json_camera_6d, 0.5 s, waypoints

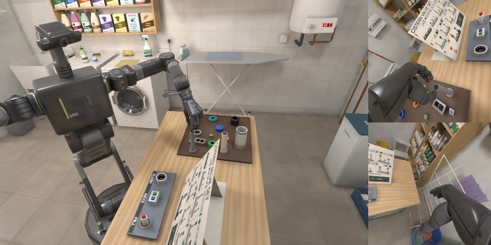R -442 116 466, 6 82 57, 59 43 -68, 96, tips 15 -12 123, 21 106 124, 4 106 125, -13 107 122, -28 104 102. L 38 17 1057, 6 82 57, -51 -47 72, 32, tips 15 -23 124, 24 -70 125, 6 -70 125, -10 -40 66, -21 -39 60. Base. Camera 1654, -6 -82 -57
{"right": {"position": [-0.442, 0.116, 0.466], "rotation": [0.805, -0.378, 0.457, 0.590, 0.433, -0.681], "gripper": 0.096, "thumb": [0.015, -0.012, 0.123], "index": [0.021, 0.106, 0.124], "middle": [0.004, 0.106, 0.125], "ring": [-0.013, 0.107, 0.122], "little": [-0.028, 0.104, 0.102]}, "left": {"position": [0.038, 0.017, 1.057], "rotation": [-0.857, 0.333, -0.394, -0.513, -0.467, 0.720], "gripper": 0.032, "thumb": [0.015, -0.023, 0.124], "index": [0.024, -0.070, 0.125], "middle": [0.006, -0.070, 0.125], "ring": [-0.010, -0.040, 0.066], "little": [-0.021, -0.039, 0.060]}, "base": [0.000, 0.000, 0.000]}

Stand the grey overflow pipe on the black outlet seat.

{"right": {"position": [-0.442, 0.115, 0.466], "rotation": [0.805, -0.379, 0.457, 0.590, 0.434, -0.681], "gripper": 0.096, "thumb": [0.015, -0.012, 0.123], "index": [0.021, 0.106, 0.124], "middle": [0.004, 0.106, 0.125], "ring": [-0.013, 0.107, 0.122], "little": [-0.028, 0.104, 0.102]}, "left": {"position": [0.042, 0.054, 1.082], "rotation": [-0.856, 0.340, -0.390, -0.513, -0.468, 0.720], "gripper": 0.032, "thumb": [0.015, -0.023, 0.124], "index": [0.024, -0.070, 0.125], "middle": [0.006, -0.070, 0.125], "ring": [-0.010, -0.040, 0.066], "little": [-0.021, -0.039, 0.060]}, "base": [0.000, 0.000, 0.000]}
